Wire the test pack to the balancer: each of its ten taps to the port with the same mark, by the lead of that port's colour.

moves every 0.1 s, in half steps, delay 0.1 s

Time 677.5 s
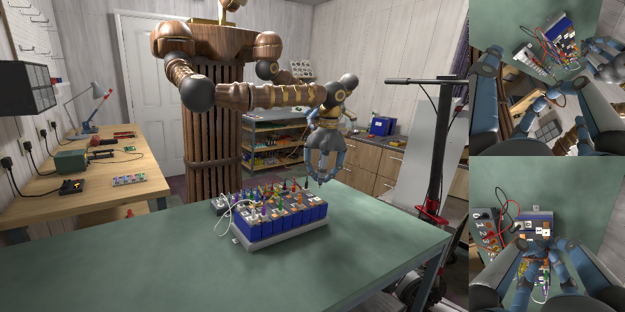C519 R578583436500600500470500405007t500488679i515500680m500514679r488500679e474511425 L591554499442571459559502419006t500512663i615500677m500487663r384500676e635531629

R496498500
hold
R496498500
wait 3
R498514502
R498528502
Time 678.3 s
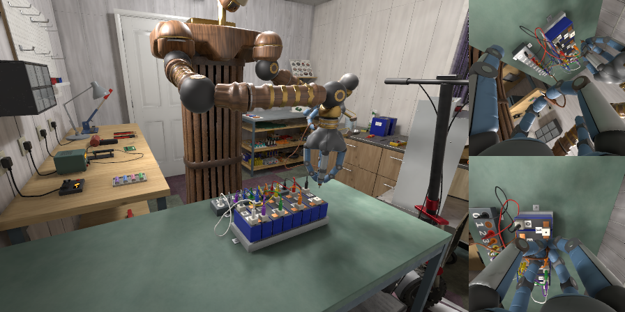C519 R578583436500600500470500405007t500488679i515500680m500514679r488500679e474511425 L591554499442571459559502419006t500512663i615500677m500487663r384500676e635531629

R498534502
R498532502
R498528502
R496522502e504508504
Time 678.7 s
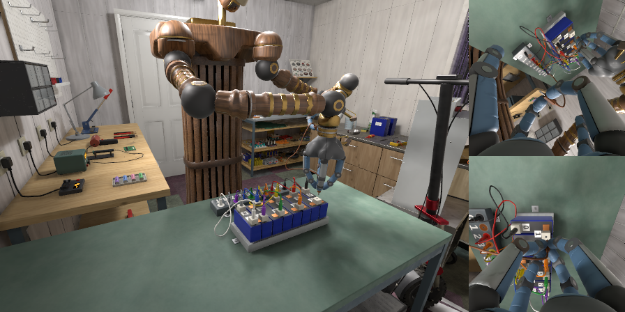C519 R578591436500600500470500405007t500488679i515500680m500514679r488500679e474516426 L591554499442571459559502419006t500512663i615500677m500487663r384500676e635531629

R496514502e504502502
R498508500
R498508502
R496510502t499514492i476500485m500479487r523502486
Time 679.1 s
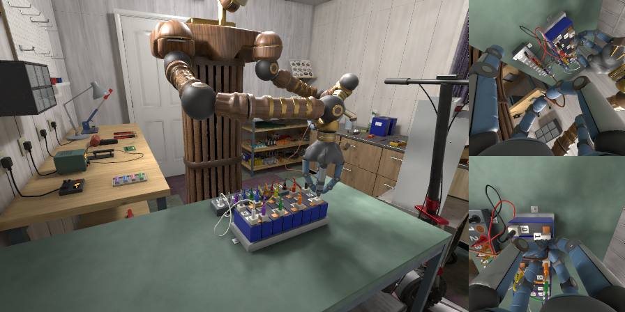C519 R578594436500600500470500405007t500488679i515500680m500514679r488500679e474517426 L591554499442571459559502419006t500512663i615500677m500487663r384500676e635531629

Rt499516490i474500483m500476485r525501484
Rt499518489i471499480m500473483r528501481
R498510500t499518488i470499479m500472481r529501480
Rt499518488
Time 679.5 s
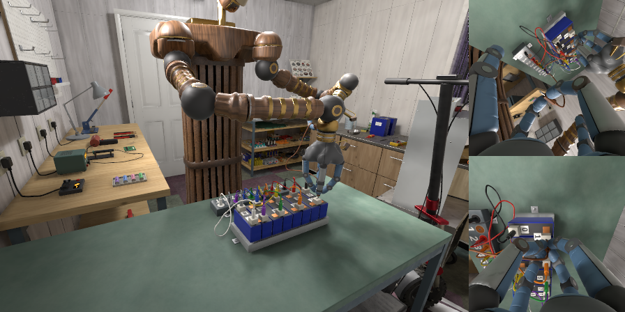C519 R578594436500600500470500405006t500488679i514500679m500514679r489500679e474517426 L591554499442571459559502419006t500512663i615500677m500487663r384500676e635531629

Rt499518489m500472482
R496508502
R496502502
R496496500
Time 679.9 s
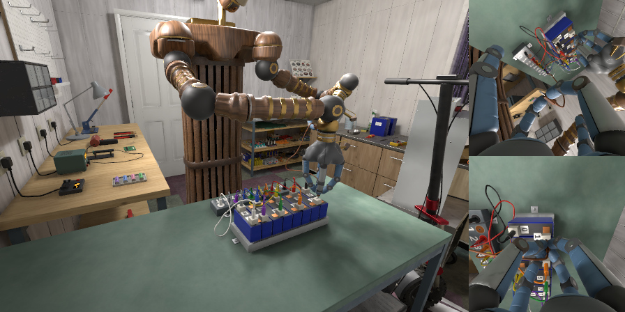C519 R578594436500600500470500405006t500488678i514500679m500514679r489500679e474517426 L591554499442571459559502419006t500512663i615500677m500487663r384500676e635531628

hold
R498500498t499516490i473499482m500475484r525502483
R498504498t499513493i478499486m500480488r521502487
R496510500t499514492i476499485m500478487r522502486
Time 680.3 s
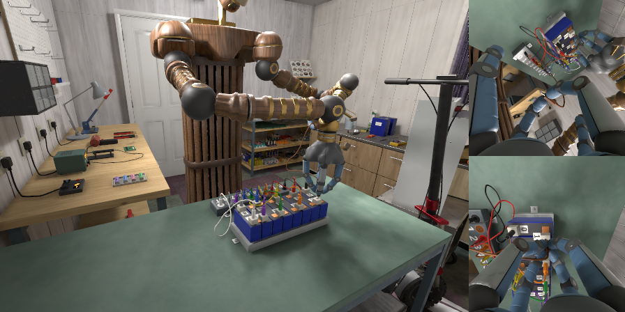C519 R578594436500600500470500405006t500488679i514500679m500514679r488500679e474517426 L591554499442571459559502419006t500512663i615500677m500487663r384500676e635531629

Rt499515491i474499483m500476485r525501484
Rt499517489i471499480m500473482r527501481
R498510500t499518488i470499479m500472481r528501480
Rt499518489
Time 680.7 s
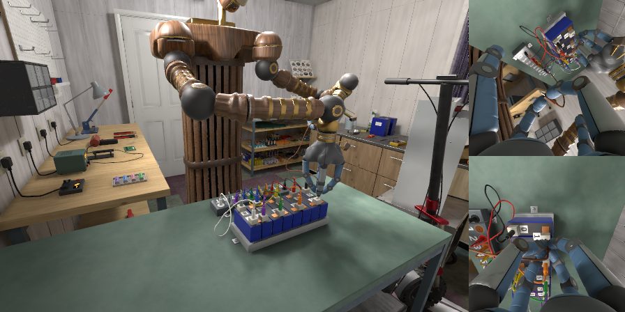C519 R578594436500600500470500405006t500488678i514500679m500514679r489500679e474517426 L591554499442571459559502419006t500512663i615500677m500487663r384500676e635531629

Rt499518489m500472482
hold
R496502502
R496498502
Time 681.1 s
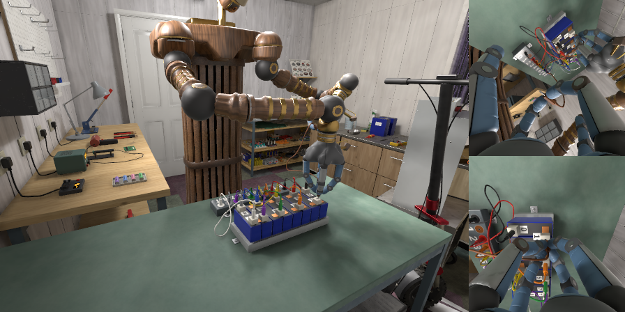C519 R578594436500600500470500405006t500488678i514500679m500514679r489500679e474517426 L591554499442571459559502419006t500512663i615500677m500487663r384500676e635531628

R498496504
R496494506
R496498506t499513492i477500485m500479487r521502487
R496504504t499512493i478500486m500480488r520502488
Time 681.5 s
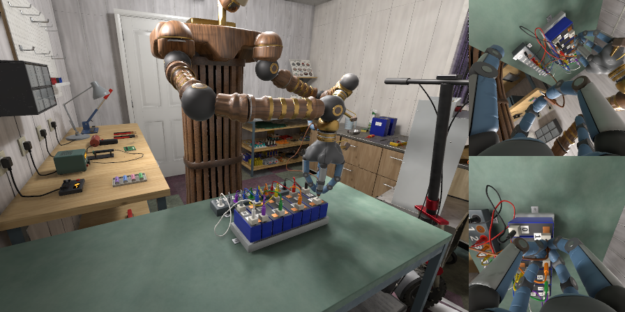C519 R578593437500600500470500405006t500488678i515500679m500514679r489500679e474517426 L591554499442571459559502419006t500512663i615500677m500487663r384500676e635531629

R498508504t499513493
R498508502t499513493
Rt499515492i475500484m500477486r523502485
Rt499517490i472500482m500474484r526502483
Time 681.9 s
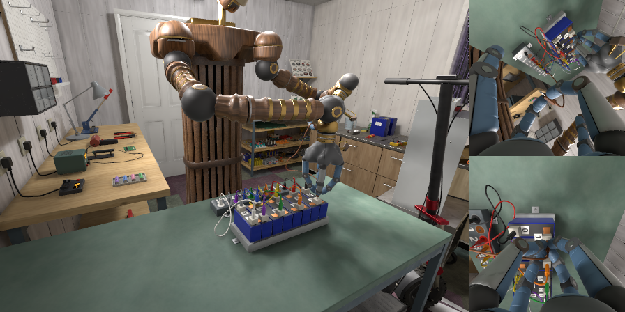C519 R578595437500600500470500405006t500488679i515500680m500514679r488500679e474518427 L591554499442571459559502419006t500512663i615500677m500487663r384500676e635531629

Rt499518488i470500479m500472481r528502480
Rt499518488
Rt499518488i470499479
R496508502t499518489r528501481
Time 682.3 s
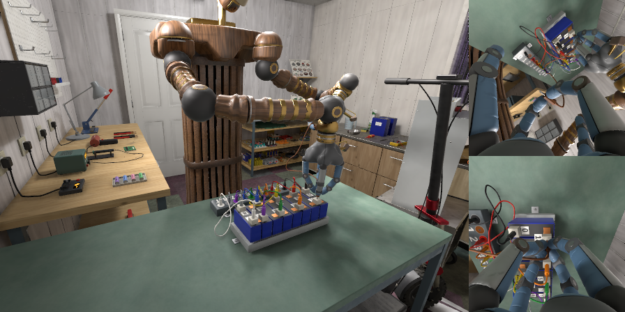C519 R578595437500600500470500405006t500488678i515500679m500514679r489500679e474518427 L591554499442571459559502419006t500512663i615500677m500487663r384500676e635531629

R496514502t499518489e502502502
R496518502t499518489
R496522502t499518489
R498530502t499518489
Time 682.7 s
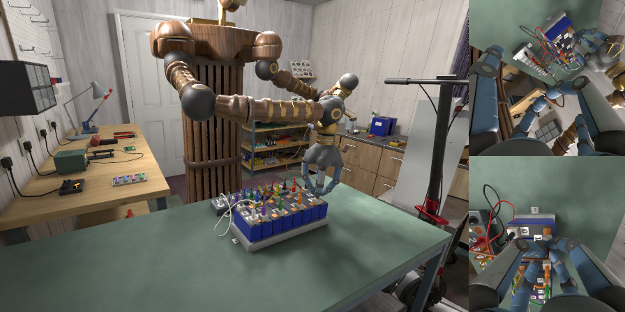C519 R578597437500600500470500405006t500488678i515500679m500514679r489500679e474518427 L591554499442571459559502419006t500512663i615500677m500487663r384500676e635531629

R498528502t500519488i471500481m500471481r528500481
R498530502
hold
hold
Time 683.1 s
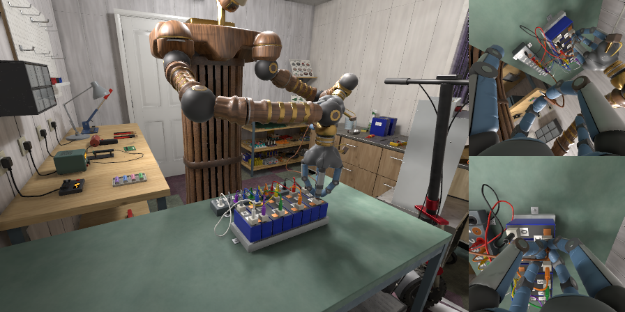C519 R578598437501600499470500405006t500488678i514500679m500514679r489500679e474519427 L591554499442571459559501419006t500512663i615500677m500487663r384500676e635531628

R498518502
R498508502
R498504502
R498500502
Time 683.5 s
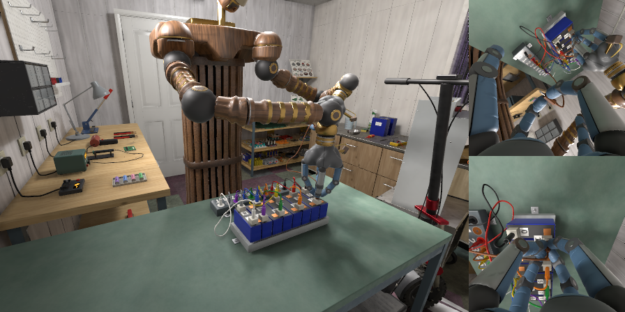C519 R578597437500600500470500405006t500488678i514500679m500514679r489500679e474519427 L591554499442571459559502419006t500512663i615500677m500487663r384500676e635531628

R498498502
R498496502
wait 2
R498500502t500510494i484500491m500485491r515500491
R498504502t500499500i499500500m500499500r501500500
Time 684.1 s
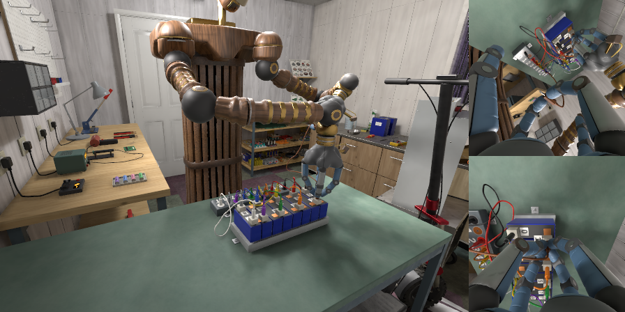C519 R578597437500600500470500405006t500488678i515500679m500514679r489500679e474519427 L591554499442571459559502419006t500512663i615500677m500487663r384500676e635531629

Ri501500500m500501500r499500500
R498502502t500499500i502500500m500501500r499500500
R498486502t500499499i502500499m500502499r498500499e502488498
R496468502t500497499i502500499m500502499r498500499
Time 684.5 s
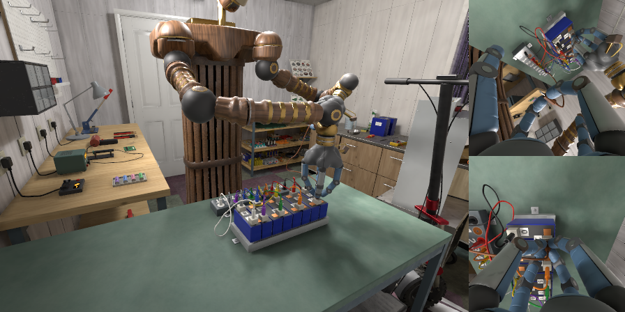C519 R578597437500600500470500405011t500486679i517500680m500516680r486500680e474520427 L591554499442571459559502419006t500512663i615500677m500487663r384500676e635531629

R496458500t500491500i507500499m500508499r490500499
R496456500t500490501i508500500m500509500r489500500
R496440502m500507500
R496426504e502460492
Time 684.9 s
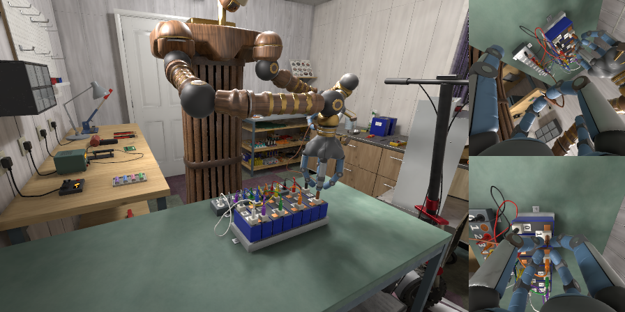C519 R578588437500600500470500405026t500477679i523500679m500523679r478500678e474515426 L591554499442571459559502419006t500512663i615500677m500487663r384500676e635531629

R494424510504490496500
R491432522506478492500
R486452535507462484500
R482468545511448477500e449514488
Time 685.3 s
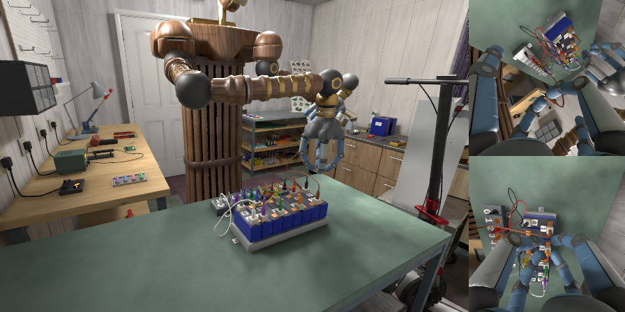C519 R577572441505600503481504402030t500475679i525500679m500525679r475500679e471509423 L591554499442570459559502419006t500512663i615500677m500487663r384500676e635531629

R480478547509442474500e445522491
R480480549507442472500e448528494
R480480553505442470500e450534498
R482480553503444468500e448536500
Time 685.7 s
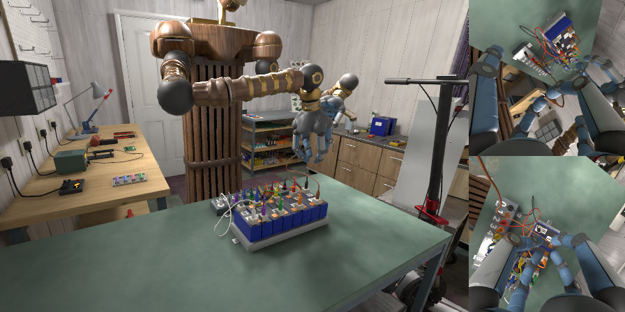C519 R574567452521597514526508404030t500475679i525500679m500525679r475500679e459513421 L591554499442571459559502419006t500512663i615500677m500487663r384500676e635531629

R482480553500444466500
R480480551496446466500
R480480551494448464500
R480480551492448462500e451544512
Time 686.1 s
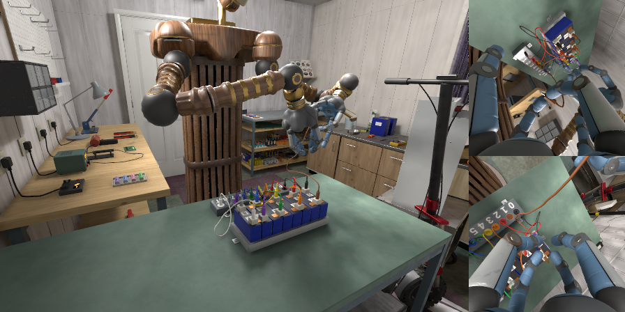C519 R571562463537589525564495424030t500475679i525500679m500525679r475500679e447521421 L591554499442570459559502419006t500512663i615500677m500487663r384500676e635531629

R480480551490450460500e451542514
R482480551490452460500e455548518 L494502498
R484482547488458463500e459546520 L479520489
R486484541488464465500e463538518 L463540478502498498500
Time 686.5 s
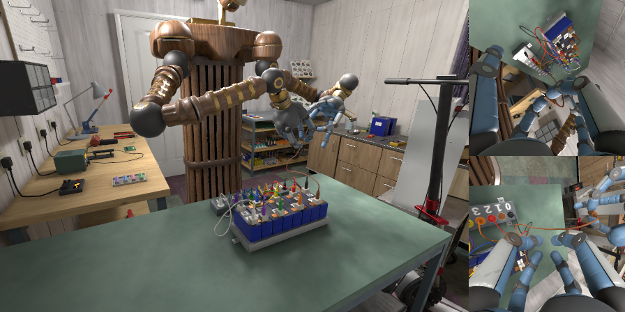C519 R567558475551578536582467453030t500475679i525500679m500525679r475500679e435531424 L591555498442571459559502419006t500512663i615500677m500487663r384500676e635531628

R487488531491474474500e473530515 L451554470
R491494520495482484500e484522511 L446556466500500500500
R494496510498492492500 L446540466
R496498504500498496500 L448520468
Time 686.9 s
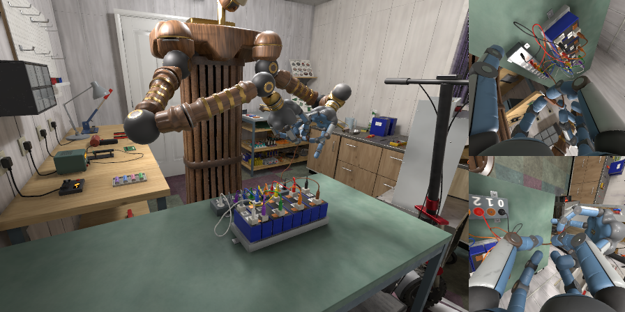C519 R566556481558571541582450471030t500475679i525500679m500525679r475500679e429537427 L580567491442571460559503420006t500512663i615500677m500487663r384500676e635537622

L455494472
R496500502500500500500 L459474476
L465464478
L471466481
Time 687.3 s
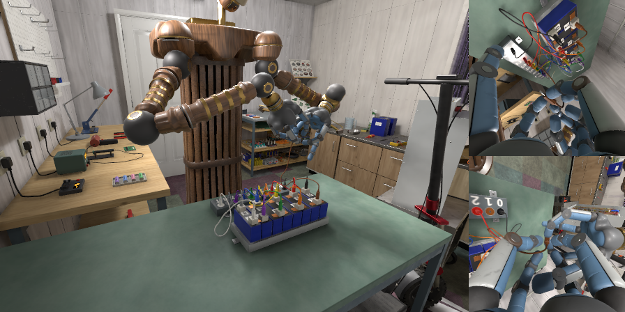C519 R565556481558570541581450471030t500475679i525500679m500525679r475500679e428538427 L571565485443571459559502420006t500512663i615500677m500487663r384500676e637540612

R498498500 L482478491e513488475
L492492498
hold
hold
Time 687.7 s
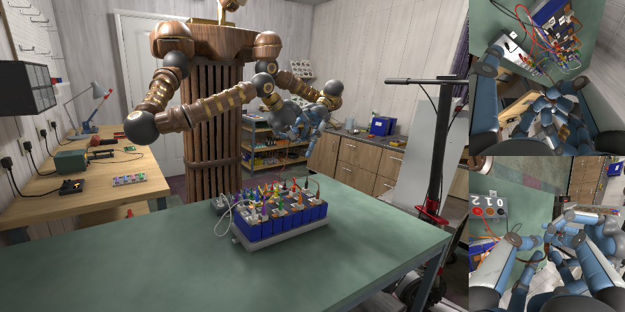C519 R566555481558570541581450471030t500475679i525500679m500525679r475500679e429538427 L568561482443571459560502420006t500512663i615500677m500487663r384500676e640537607

Rt500504500i496500500m500498500r503500500
Rt500506500i494500500m500495500r505500500
hold
Rt500506500i493500499m500495500r505500500
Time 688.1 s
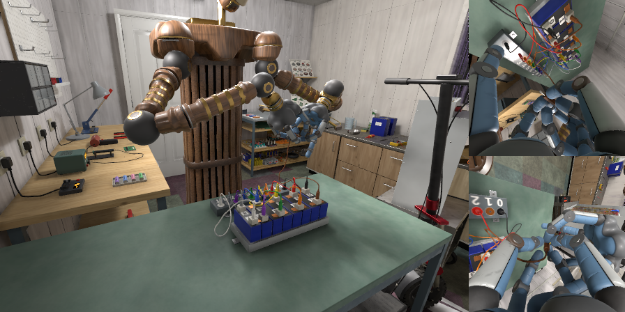C519 R566555481558570541581450471023t500480679i523501680m500523679r478500679e429538427 L569561483443571459560502420006t500512663i615500677m500487663r384500676e640537607

Rt500506500i492499499m500495500r505500500
Rt500506500m500495500r505500500
Rt500506500i493499499m500494500r506500500
Rt500501499i492499498m500494499r506500499
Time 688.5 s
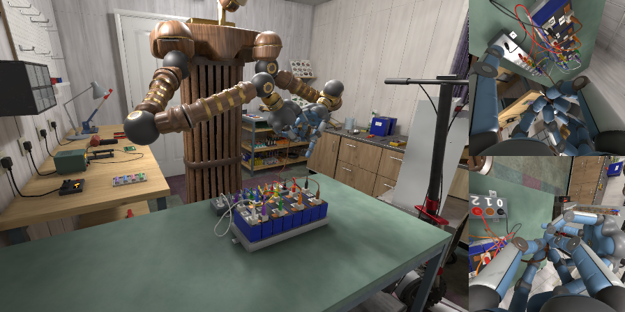C519 R566555481558570541581450471012t500485680i518501680m500518679r483500679e429538427 L569561482443571459560502420006t500512663i615500677m500487663r384500676e640537607

Ri492499499m500494500r506500500
Ri492499498m500499499r501500499
Rt500506498i493499496m500494497r506501497
Rt500514493i482499488m500484490r517501489 L496496500
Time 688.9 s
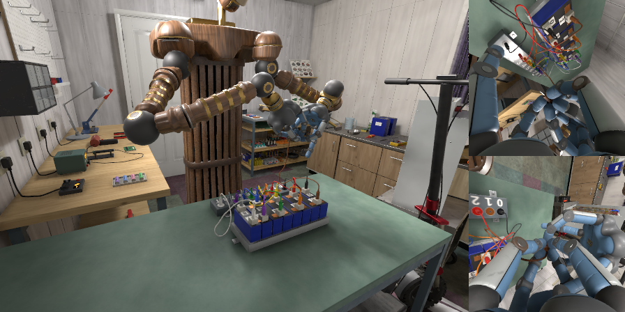C519 R565555481558570541581450471011t500485680i514501681m500515680r485499680e428538427 L569561482443571459560502420006t500512663i615500677m500487663r384500676e640538607

Rt500520488i473499481m500475483r527501482
Rt500520487i471499479m500472480r529500480
Rm500472481r528500481
Rt500519488
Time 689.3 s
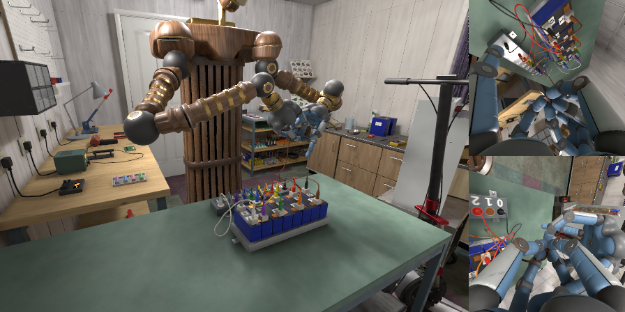C519 R565555481558570541581450471006t500488679i513501679m500514679r487500679e428538427 L569561482442571459560502420006t500512663i615500677m500487663r384500676e640537607

Ri472499481m500473482
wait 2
Lt500495496m499508494
Lt500500499m500501500
Lt500501500m500499500
Lt500501500m500498500
Rt500517490i476498484m500476485r525500484 Lt500502499m500498499
Rt500513492i480498487m500480488r520500487 Lt500503499i502500499m500497499r498500499
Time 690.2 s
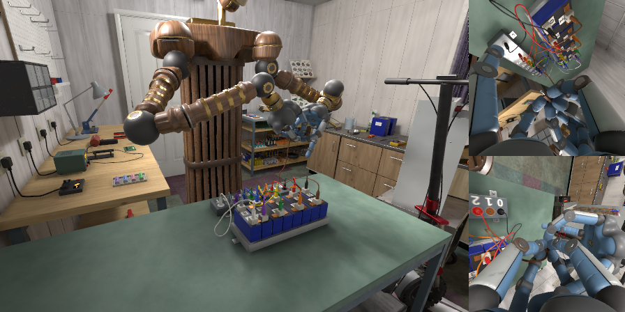C519 R565555481558570541581450471006t500488679i512501679m499514679r486500679e428538427 L569561482442571459560502420009t500514663i615500677m501485663r384500676e640537607

Lt500508499i514500493m499492499r487500493
Lt500508500i517500491m499492500r483500491
Li521500487m499494500r478500487
Lt500501501i518500487m500499501r486500491
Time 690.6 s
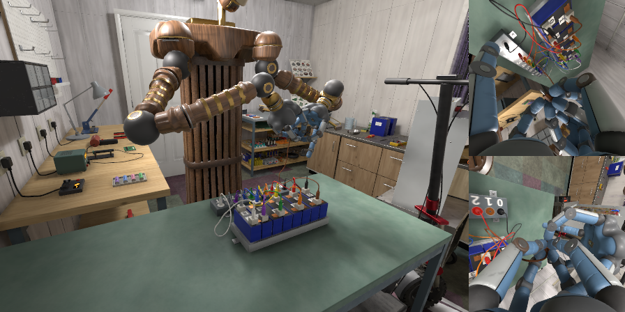C519 R566556481558570541581450471007t500487679i513501679m500514679r486499679e429538427 L568561482442571459560502420022t500521662i626500672m500479662r375500672e640537607

Rt500516491i477499485m500478486r523501485 L500500502t500499500r485500490
Rt500517489i475499483m500475483r526501483 L504506506i508500493r483500487
Rt500519488i472499481m500473481r528501481 L506510510t500499500i504500496r482500486
L509510512r481500485
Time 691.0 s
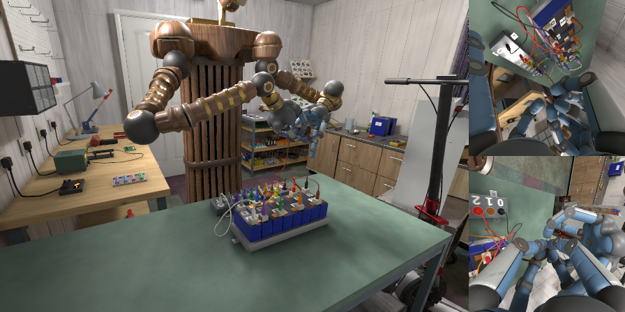C519 R565555480558571540582450471007t500487679i513501679m500514679r486500679e429537427 L569562483443571460559502420025t500522663i643500660m500478663r367500668e640538608

Rm500473482 L517518515r484500486
Ri472498481 L529532523i501500499r485500486
R496506504494494500500t500516491i475498484m500476485r525500484 L542518532r489500487
R492516504484486501500t500513493i480498488m500480489r520500488 L554486542r500500499e490482553
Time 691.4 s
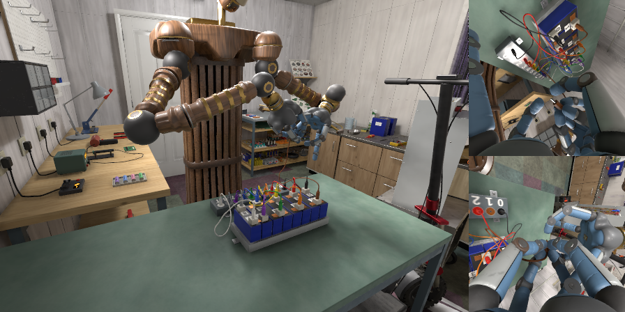C519 R566556481558571541582450471006t500488679i513501679m500513678r487500679e429537427 L574567486443571459560502420024t500522663i645500658m500478663r350500654e636540614

R486526507472474501500m500480488 L562456547r505500505e500462548
R482538511460462504500t500515492i478499487m500479487r522501487 L564436547r504500505e506456542
R480546511454456508500t500517490i476499484m500476484r525501484 L572440543506500492500e515442529
R482546511454452510500t500519489i473499482m500474483r527501482 L586464540515500479500r501500500e529422513
